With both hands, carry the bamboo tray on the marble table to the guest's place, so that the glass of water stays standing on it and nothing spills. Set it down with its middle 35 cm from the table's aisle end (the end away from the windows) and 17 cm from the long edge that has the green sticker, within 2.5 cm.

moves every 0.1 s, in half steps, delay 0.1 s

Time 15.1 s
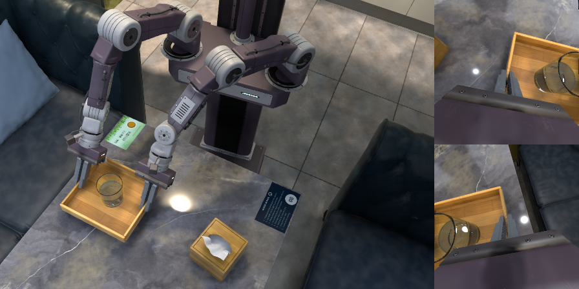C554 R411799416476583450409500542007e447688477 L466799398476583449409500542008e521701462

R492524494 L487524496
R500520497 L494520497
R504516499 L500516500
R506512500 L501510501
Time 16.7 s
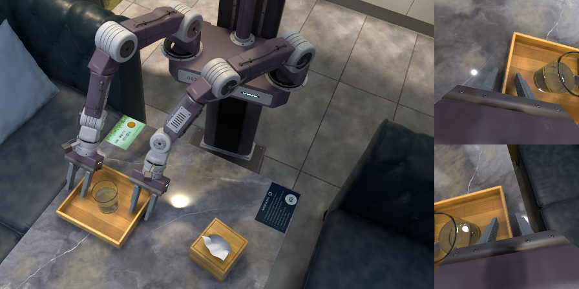C554 R408807414476583449410500543045e445696475 L462807397476582448409500542046e519711462

R503494503 L506496503
R506482509 L507484510
R508466517 L511466517
R514444528 L517444528
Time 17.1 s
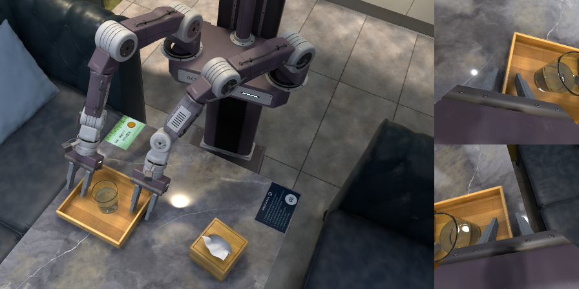C554 R408806415476583449410500543045e445694475 L463806397476582448409500542046e519709462

R519428537 L519426537
R522418543 L522418543
R522420543 L522420543
R518436533 L519436534
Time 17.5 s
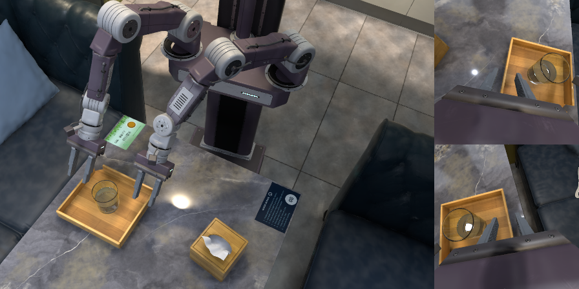C554 R411792422475583449410500543045e448680481 L466792404475581448409500542046e521693466

R514454523 L515456524
R508476511 L510476513501500499500
R504492504
hold
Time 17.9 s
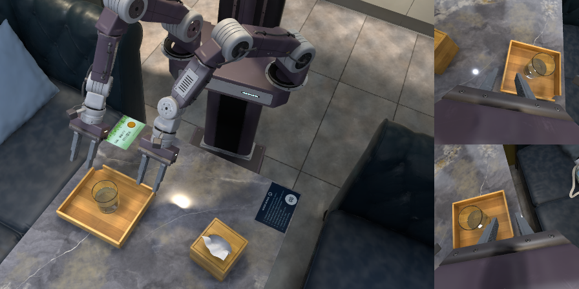C554 R414782427476583449410500543045e452671487 L468782409475582448409500543046e524682470

hold
L503498503
hold
R504496501
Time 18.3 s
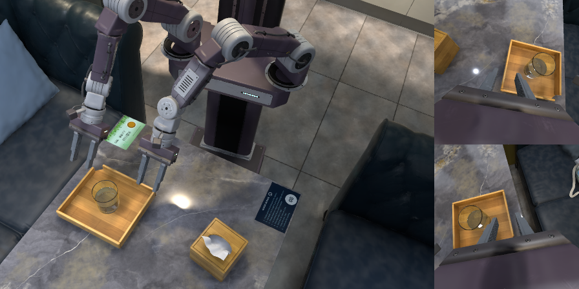C554 R414782427476583449410500543045e452671487 L468782409476582448409500542046e524682470

hold
hold
hold
hold
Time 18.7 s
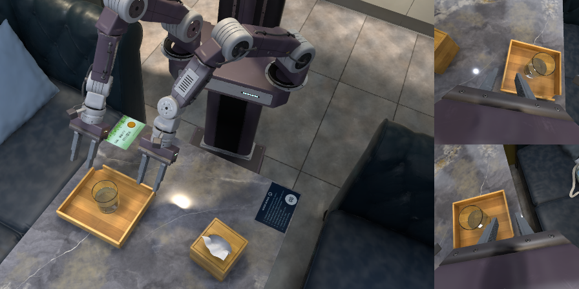C554 R414782427476583449410500543045e452671487 L468782409476582448409500542046e524682470

hold
hold
hold
hold
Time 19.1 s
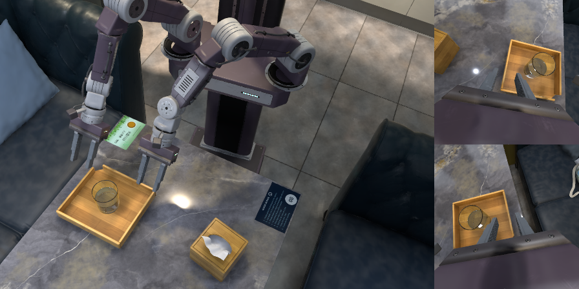C554 R414782427476583449410500543045e452671487 L468782409476582448409500542046e524682470

done
